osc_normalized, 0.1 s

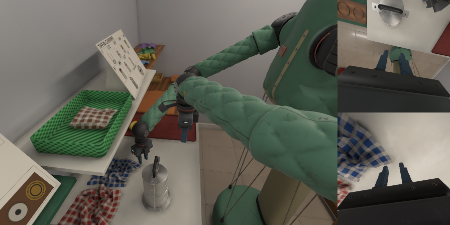R 785 145 45, -1 0 -100, -61 -79 1, 30. L 568 300 373, -1 -1 -100, 0 -100 1, 30. Base. Camera 574 843 827, 9 -84 -54, -99 -12 2

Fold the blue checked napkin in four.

[0.025, 0.017, -0.017, 0.000, 0.000, 0.000, 0.45, 0.000, 0.000, 0.000, 0.000, 0.000, 0.000, 0.45, 0.000, 0.000, 0.000]
